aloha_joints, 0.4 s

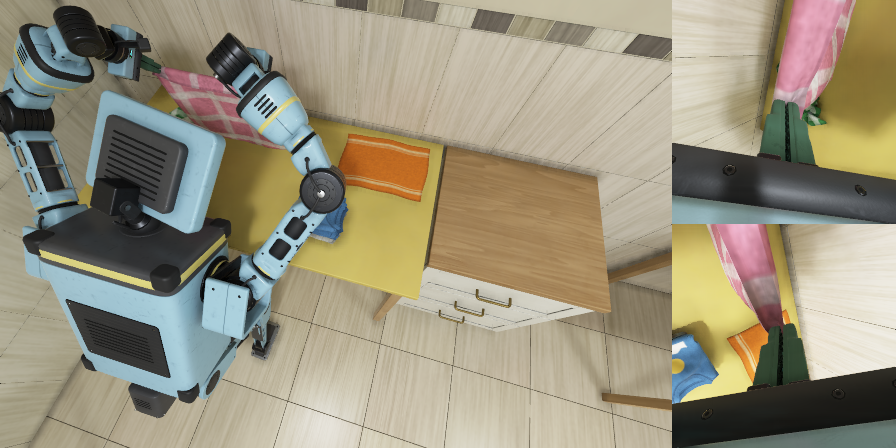R joints 165 33 -82 84 -88 101 -37, 560 -187 1228, 59 -1 -81, 81 0 59, 2. L joints 164 29 -82 84 93 -101 -36, 559 159 1225, 58 0 -81, -81 1 -58, 1. Torso joints 297. Base. Camera -29 -528 1787, 41 12 -90, 26 -96 -1
[2.863, 0.510, -1.424, 1.457, 1.621, -1.761, -0.622, 0.01, 2.871, 0.567, -1.432, 1.474, -1.531, 1.763, -0.653, 0.02, 0.297, 0.000, 0.000, 0.000]

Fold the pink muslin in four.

[2.857, 0.505, -1.427, 1.443, 1.615, -1.756, -0.632, 0.00, 2.866, 0.563, -1.436, 1.465, -1.537, 1.758, -0.660, 0.00, 0.297, -0.062, 0.000, 0.000]
